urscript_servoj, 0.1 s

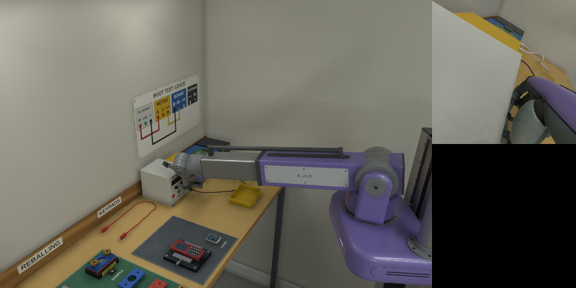R joints 19 80 190 -38 -79 109, 670 -335 29, 16 -7 -98, -46 -89 -1, 0, tips 18 37 104, 19 57 104, 7 32 69, -8 29 64, -17 31 56. Torso joints 689. Base. Camera 442 953 845, 8 -91 -41, -100 -9 0
servoj([0.3331, 1.4010, 0.190, -0.6648, -1.3801, 1.8959])
rq_move(255)
set_thumb([0.018, 0.037, 0.104])
set_index([0.019, 0.057, 0.104])
set_middle([0.007, 0.032, 0.069])
set_ring([-0.008, 0.029, 0.064])
set_little([-0.017, 0.031, 0.056])
set_torso([0.689])
set_base([0.000, 0.000, 0.0000])

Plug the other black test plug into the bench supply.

servoj([0.3320, 1.4025, 0.194, -0.6647, -1.3880, 1.9025])
set_thumb([0.022, 0.062, 0.083])
set_index([0.025, 0.034, 0.084])
set_middle([0.007, 0.032, 0.071])
set_ring([-0.008, 0.029, 0.063])
set_little([-0.016, 0.031, 0.058])
set_base([0.000, 0.000, 0.0001])
